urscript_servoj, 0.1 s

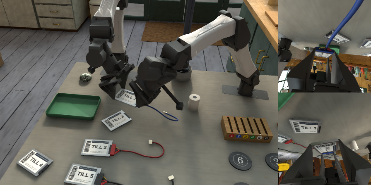R joints 6 -6 116 59 60 -67, 325 -219 99, 11 52 -85, -97 24 2, 69. L joints 46 36 68 51 54 -50, 357 -110 96, -18 -66 -73, 97 -25 -1, 45. Camera 1034 53 687, -76 -20 -62, -25 97 0
servoj([0.1125, -0.1058, 2.0283, 1.0240, 1.0458, -1.1607]) # right
rq_move(21) # right
servoj([0.8006, 0.6294, 1.1851, 0.8859, 0.9434, -0.8717]) # left
rq_move(103) # left

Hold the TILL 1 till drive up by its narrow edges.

servoj([0.1124, -0.1062, 2.0295, 1.0236, 1.0450, -1.1610]) # right
rq_move(55) # right
servoj([0.8011, 0.6294, 1.1851, 0.8867, 0.9442, -0.8709]) # left
rq_move(137) # left
